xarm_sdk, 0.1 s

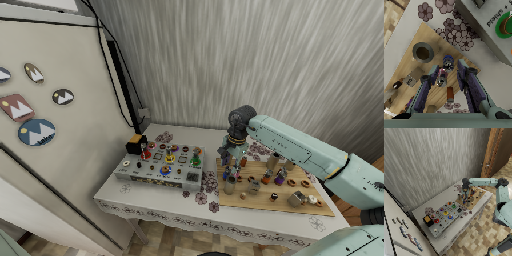R 639 32 105, -1 0 -100, 55 83 0, 41. Base. Head 24 35. Camera 237 35 567, 75 33 -58, 40 -91 0
arm.set_servo_cartesian([638.7, 31.9, 104.8, -179.9, -0.4, 146.6])
arm.set_gripper_position(291)
base.move(0.0, 0.0, 0.0)
head.move(23.8, 35.3)

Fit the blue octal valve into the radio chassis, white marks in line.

arm.set_servo_cartesian([639.5, 31.9, 90.0, -180.0, -0.3, 146.6])
base.move(0.0, 0.1, 0.0)
